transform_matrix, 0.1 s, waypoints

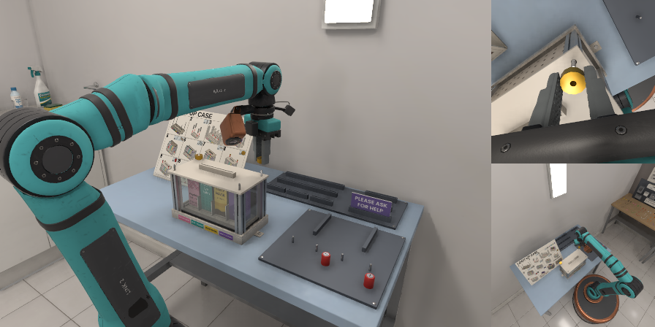R 433 -110 1038, 0 0 -100, -53 -85 0, 25. Base. Camera -402 -427 1377, 85 37 -37, 40 -92 -1
matrix: 0.845 -0.535 0.001 0.433 -0.535 -0.845 0.002 -0.110 0.000 -0.002 -1.000 1.038; gripper: 0.025
base: 0.000 0.000 0.000

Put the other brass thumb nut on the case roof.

matrix: 0.844 -0.536 0.000 0.433 -0.536 -0.844 0.001 -0.110 0.000 -0.001 -1.000 1.020; gripper: 0.000
base: 0.001 0.001 0.000
